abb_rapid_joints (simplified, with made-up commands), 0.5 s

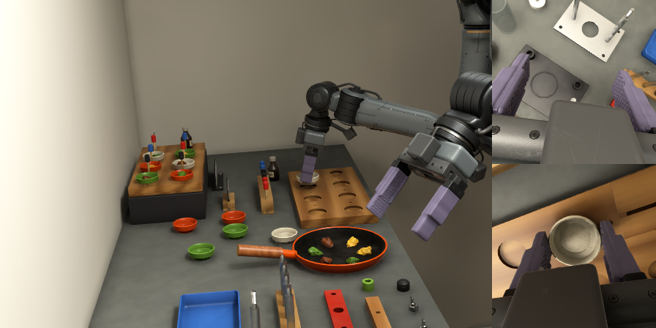R joints 2 -5 37 108 0 -94 -21, 408 -469 57, 23 -6 -97, -28 -96 0, 57. L joints -2 1 16 137 5 -90 -2, 462 384 270, 67 22 -71, 31 -95 0, 94. Torso joints 480. Base. Camera 792 1320 673, -12 -95 -30, -99 15 -7
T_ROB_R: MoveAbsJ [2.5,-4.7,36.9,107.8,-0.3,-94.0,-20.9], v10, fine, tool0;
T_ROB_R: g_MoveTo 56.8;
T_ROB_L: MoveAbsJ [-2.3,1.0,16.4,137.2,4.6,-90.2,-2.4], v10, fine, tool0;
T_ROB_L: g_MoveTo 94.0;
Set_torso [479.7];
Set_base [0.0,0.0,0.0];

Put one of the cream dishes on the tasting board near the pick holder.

T_ROB_R: MoveAbsJ [2.3,-4.6,36.9,107.2,-0.3,-93.3,-20.9], v10, fine, tool0;
T_ROB_R: g_MoveTo 52.0;
Set_base [-0.1,-0.1,0.0];
